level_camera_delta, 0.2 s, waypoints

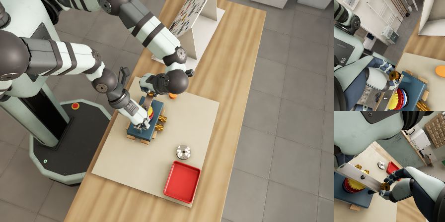R -49 804 345, 1 100 0, 83 -1 -56, 22, tips 13 21 105, 21 55 106, 6 57 106, -9 36 47. L -11 806 461, -1 100 -1, 79 1 -61, 22, tips 12 -21 104, 20 -56 106, 5 -55 106, -9 -36 48. Base. Camera 936, 5 90 43, 100 -5 0

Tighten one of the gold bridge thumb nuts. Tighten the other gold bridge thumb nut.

R499498500501468501508t499495500i499505500m500506500r500499500 L501495500500467499508t501504500i500494500m500495499r500500500 B500500500
